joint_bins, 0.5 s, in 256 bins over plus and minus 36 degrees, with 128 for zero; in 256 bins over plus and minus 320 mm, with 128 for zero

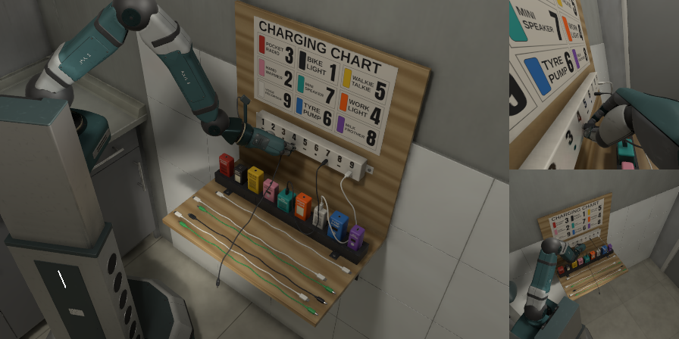R joints 80 42 117 -40 66, 197 -603 1064, 64 -48 -60, -61 -79 -1, 0, tips 14 37 124, 16 58 126, 7 45 63. Torso joints 784. Base. Camera -920 -696 1989, 73 13 -67, 17 -99 0

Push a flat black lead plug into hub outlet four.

128 128 128 128 128 0 128 128 128 128 128 128 128 128 128 128 128 128 128
